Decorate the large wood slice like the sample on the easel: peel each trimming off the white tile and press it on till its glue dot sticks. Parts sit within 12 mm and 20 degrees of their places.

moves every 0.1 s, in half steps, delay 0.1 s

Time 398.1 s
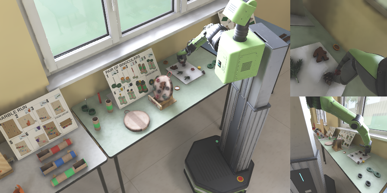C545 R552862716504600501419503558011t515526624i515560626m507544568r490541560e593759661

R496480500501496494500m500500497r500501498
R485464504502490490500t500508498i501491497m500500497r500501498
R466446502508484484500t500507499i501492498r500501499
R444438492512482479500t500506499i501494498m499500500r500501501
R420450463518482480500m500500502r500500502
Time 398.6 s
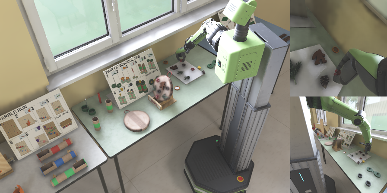C545 R549855717511599504415507553012t515525624i515560626m507545564r490542556e590749666

R411468430525484485500t501509498i501493498m500500502
R426486398524486491500t501510498i501491498
R453492377518486495500t501511497i501490497m500500499r500500499
R486496368511488494500t501511497i502488496m500500498r500501498e485490500
R509498365505488494500t501512497i502487496
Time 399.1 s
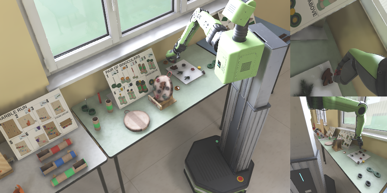C545 R530848697521595525410509542012t515526624i515560626m507544565r490542558e575733670

R526500367501490494500i502488496
R535496371497490492500t502513497r500500499
R546492376493492492500m500501499
R552490379488492492500
R552488379486492491500
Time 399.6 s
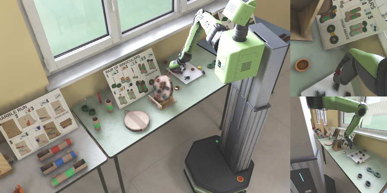C545 R537847663525593528407515534012t515526624i516560626m507545563r490543556e580737670

R554484379484492492500
R554480379484492492500
R550478378481490493500
R544476377479490497500
R533474376478490499500
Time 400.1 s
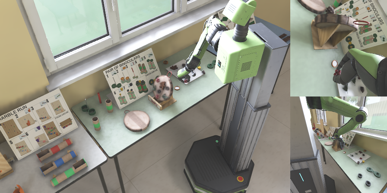C545 R551842630529594517406524523012t515525624i516560626m507545563r490543556e599748665

R514472374479490503500
R494474376479488508500
R462482383481488513500t501510498i501492498
R435490393484486517500t501508498i501493498
R412498404488486516500t501507499i501495499m500499502r500499502
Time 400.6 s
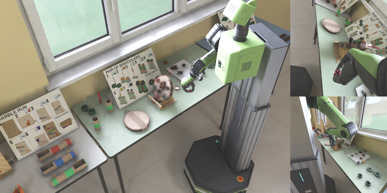C545 R551835598523597502403523509012t515525624i516560626m507545563r490543556e621773641

R400506416491486515500i501494498m500499503
R391512425493486515500t500506499r500499502
R389516431496484514500t500507499i501492498
R386518436499484513500t500509498
R384522442499484511500t501510498i501490497m500500499r500501499
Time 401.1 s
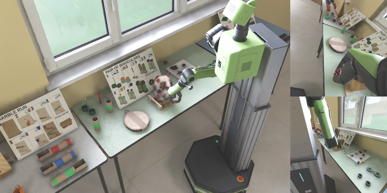C545 R524837576510599497401510494012t515525625i516561626m507544565r490542558e610796610

R382528445502484510500t501511497i501489496m500500498
R382530445503484508500t501512497i502488496
R383534448504484506500t502513497r500500499
R384538451505486504500
R396540458505486503500
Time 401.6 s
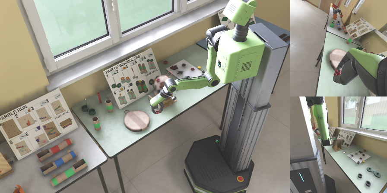C545 R492845561503600499402503480012t515526624i516560626m507544564r490543557e583803592

R410538465505488503500
R433532473504490502500
R452524480504492502500
R476514491502496501500
hold
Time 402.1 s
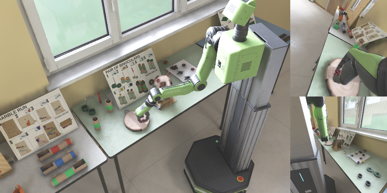C545 R471853552502600504405503469012t516526624i516560626m507544564r490543556e562800582

R501500503t501511497i502490497m500501499
Rt500508498i501494498
Rt500506499i501495499m499500501r500500501
Rm499499503r500499502
R501504498
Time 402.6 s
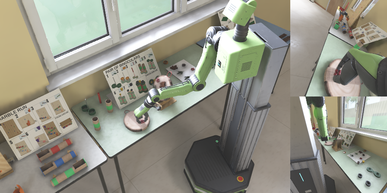C545 R470854552502600504405503469012t515526624i516561626m507545563r490543556e561800581

R504510491500498500500r500499502
R506516487500496500500
R506518487500496500500
R504518491
R503516495500498500500
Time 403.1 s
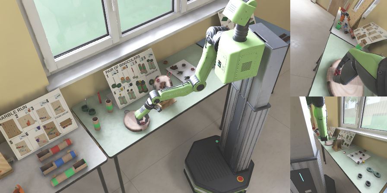C545 R471857550502600504406503467012t515526624i516561626m506544566r490541559e561800580

R502514496
R502510496
R501508498
Rt501508499i500493498m500500501
Rt502509498i501492497m501500500r500501499
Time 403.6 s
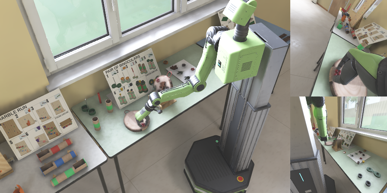C545 R471859549501600504406503466012t515525625i516560626m506544566r490541559e561800580

Rt502511498i501491497m500500499r500501498
Rt502512497i501490497m500501498
R502506501501500498500t501506499i501495499m500500499
R502504501t500499500i500500501m500500501r500499501
Rt500498500i500502500
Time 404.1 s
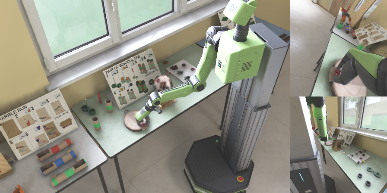C545 R471859549501600504406503466012t515525625i516560626m507545565r490542557e561800580

R502504501t500497500i500503500
Rt500496500i499505500r500500501
R502502501t500493500i499513500m500500502r500500502
R500500500t500496500i499514500m500499505r500499505
R500496500t500501500i499514499r500499505
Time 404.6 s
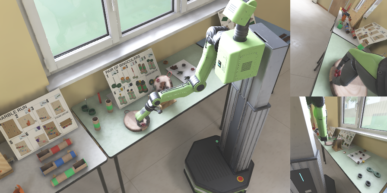C545 R471859549502600504406503466019t515520625i515564626m506545566r490541559e561800580

R502488501498500504500i500508499m500499505r500499505
R505478503498500510500t500503500i501500500m500500504
R514464509495502520500i500496501
R525448518490502531500
R553444533490502537500i500497500
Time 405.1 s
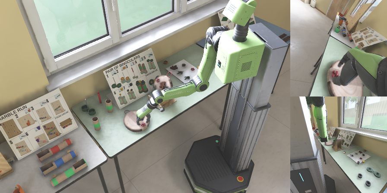C545 R472853550492600501406493467023t515521625i515574626m507544574r490540566e566801581

R584450552490502541500
R609464564493500539500
R622480565494498532500
R623492563495494526500
R623502563495492520500
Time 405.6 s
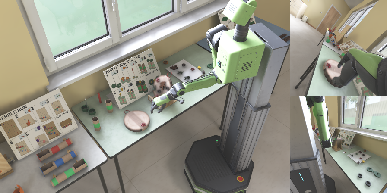C545 R496843564460592494414460468022t515521625i515572625m507544574r490540566e600801598

R622506565497488516500
R622508565497482512500
R620510569498478510500
R616512573497474507500
R609514579495470502500
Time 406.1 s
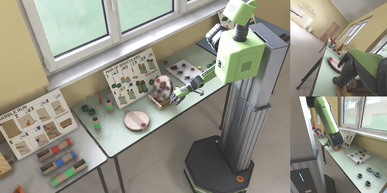C545 R527844581451586484425449457022t515521625i515572625m507544574r490540566e625783624

R603512587495466497500
R592512597495464496500
R580510608496464494500
R567508617497468492500
R554504622499472488500
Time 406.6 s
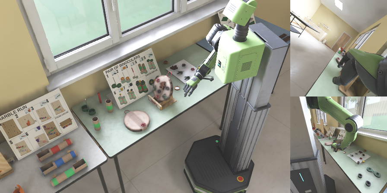C545 R550847602459586468439448440022t515521625i515572625m507544574r490540566e622760651

R543502626501476487500
R535500629506482487500
R529500628510488487500
R526500629513494486500
R524500630517498488500
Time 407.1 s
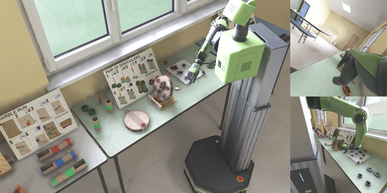C545 R563847639477591464446458427022t515521625i515572625m507544574r490540566e607748663

R523500627520502490500
R523502627525506489500
R523500627527510488500
R523500621528512491500
R521498607528512493500
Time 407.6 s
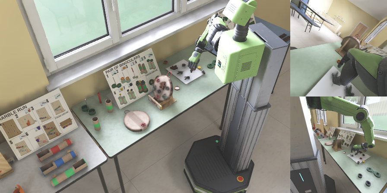C545 R569847673486598484440479423022t515521625i515572625m507544574r490540566e601745666

R517498587524510496500
R514498566520508496500
R509500542514506498500
R504500520
hold
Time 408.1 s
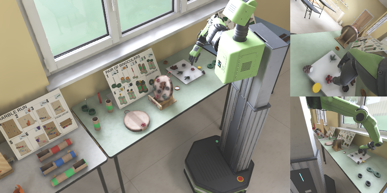C545 R573846692489599502434494425022t515521625i515572625m507544574r490540566e600746666

hold
hold
R499518497504506500500t500499500i500502500
R497534497506514501500
R498548495508520502500
R497554497511522501500t500499500
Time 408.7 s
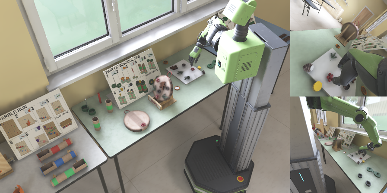C545 R573850692489599505430496429023t515521625i515574625m507544574r490540566e601748665

R497550497511520501500
R498542499508518502500
R500530500505514503500
R500520500504508502500
hold
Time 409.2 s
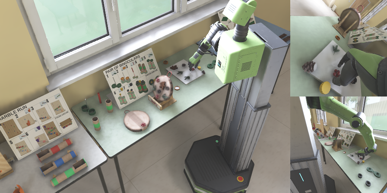C545 R573861692489598514419500442024t515520625i515574625m507544574r490540566e604756660

hold
hold
Rt501506500i500495500
hold
Rt500506500i500495500
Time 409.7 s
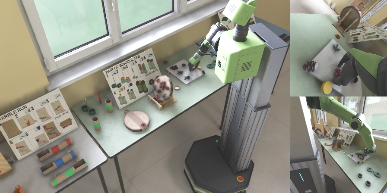C545 R572862692489598515418500443023t515521625i515573625m507544574r490540566e605757660

Rt500505500i500495500
Rt500505500i500495500
R500502500t500506500i500494500
Rt500501500i500494500
R499502497500500500500t500503499i500498499
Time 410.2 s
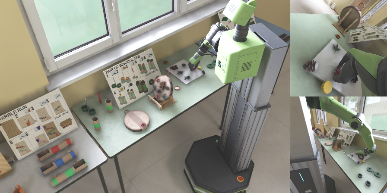C545 R573862692489598516418500443013t515527625i515566626m507544574r490540566e605757660

Rt501507498i501495498m500500499
R500502500t501513497i501491497m500500497r500500497
Rt502514496i502489497
Rm500500497r500500497
Rm500500497r500500497
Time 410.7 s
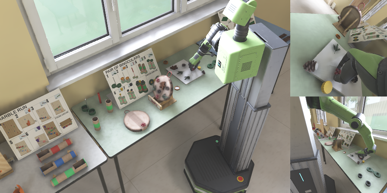C545 R573862692490598516418501443010t515529624i515564625m507544572r490540563e605757660

Rm500500497
Rm500500497r500500497
hold
Rm500500497r500501497
R501496498498498499500
R497486497495498497500m500500497r500501498
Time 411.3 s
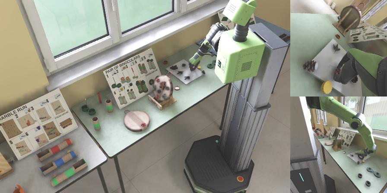C545 R573862692489598515418500443010t515529624i516564625m507544566r490541558e605757660

R491470496487498494500
R474454486479498488500t501511497i501489497m500501498r500501499
R454438472470498479500
R423438451464502472500
R395452427465510471500
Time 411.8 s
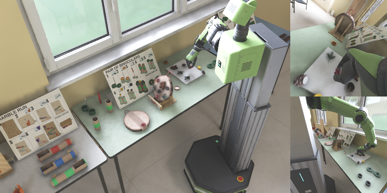C545 R566851687501600498419499441010t515529624i515564625m507545563r490542556e599748665

R376474410474520470500
R374492402488528474500
R384504402501534478500
R401510410513540482500
R423510429524546487500
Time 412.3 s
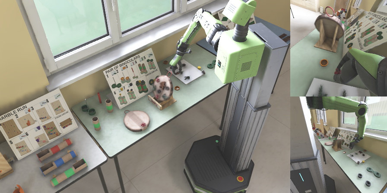C545 R536847662521596482409513461010t515529624i515564625m507545563r490542556e579735670

R448508451529550494500
R473504468529556498500
R496498476530560501500
R520492481530562503500
R541484484528564506500
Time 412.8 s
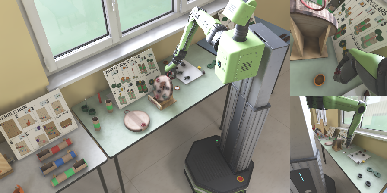C545 R527848652521598496403521514010t515529624i515564625m507545563r490542556e570732670

R554472483525564507500
R565458479524564509500
R558440465522562510500
R537422444517556515500
R497414426509540518500
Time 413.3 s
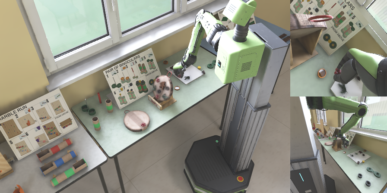C545 R541837644513599506427505568010t515529624i515564625m507545563r490542556e581737670

R448420412499520522500
R408428409492500523500
R387436410487486523500
R381438414486478525500
R380438416486474526500
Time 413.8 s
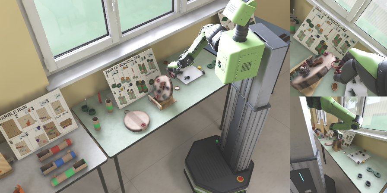C545 R522818621494600501432496573010t515529624i515564625m507545563r490542556e589759661

R379442413486472525500
R376452410489470519500
R375470407493468515500
R373488404496462509500
R374512406503456503500
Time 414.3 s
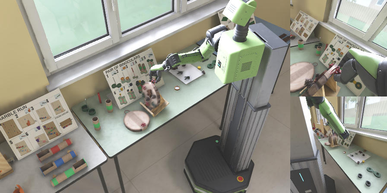C545 R489807597480597487416490554010t515529624i515564625m507545563r490542556e577787637

R376538410512452499500
R383568415519450493500
R394606425524448487500
R410646437528448482500
R429670449531450481500
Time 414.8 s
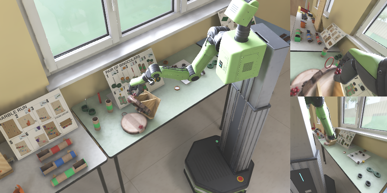C545 R459819573489599495401489510010t515529624i516564625m507545563r490542556e555797602

R436626448526452492500
R459612450525454494500
R478604457522460495500
R490596473519470493500t503503500r500501500
R498576490513480495500
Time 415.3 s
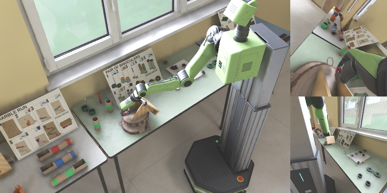C545 R445847560493599513405498468007t514535622i515569626m507545563r490542556e541792584

R501536498
R512524503t503509498
hold
hold
hold
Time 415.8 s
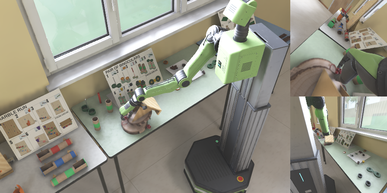C545 R444852559493598517408499462009t513531623i515566626m507545563r490543556e538790581

hold
R508512506i501489497
R506508505
R510502507
R514498509
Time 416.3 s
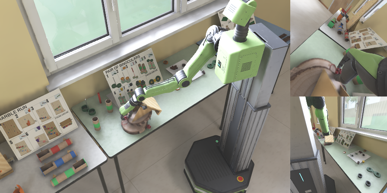C545 R444852559493598517408500462009t513531624i515566626m507545563r490543556e538790581

R515496509
R517496510
R517496510
R515494511
R514488509
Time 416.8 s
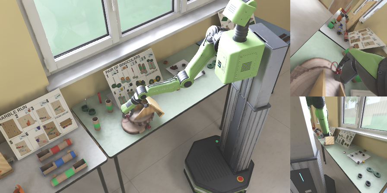C545 R447848560493598517407500462009t515532624i515566626m507545563r490543556e542792582

R515486507
R513486506
R510484507
R506482505
R501480503500502500500
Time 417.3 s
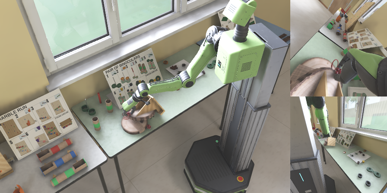C545 R450844561493598517407500463009t515531624i515566626m507545563r490543556e544794584

R496474500
R490468498
R485462495t500510497
R479460493
R477460492
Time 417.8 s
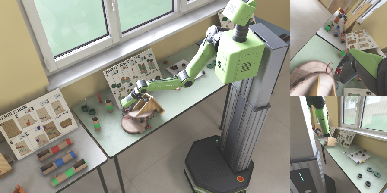C545 R447836561493598517407500464009t515531624i515566626m507545563r490543556e543793584

R479464493
R483470494
R488480497
R496490498
hold
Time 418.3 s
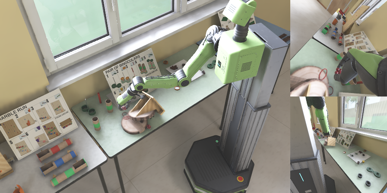C545 R443828559493598517407500464009t515531624i515566626m507545563r490543556e537790582

hold
hold
R498496499e500492500
R500482500e500478500
R500464500t499510497i502489497e500464500
R500456500e500458500
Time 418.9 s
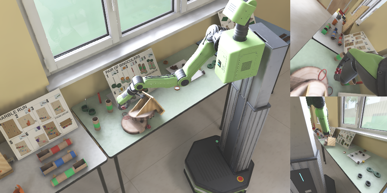C545 R443826559493598517407500464009t515531624i515566626m507545563r490543556e537788582

R500460500e500458500
R500472500e500468500
hold
hold
hold
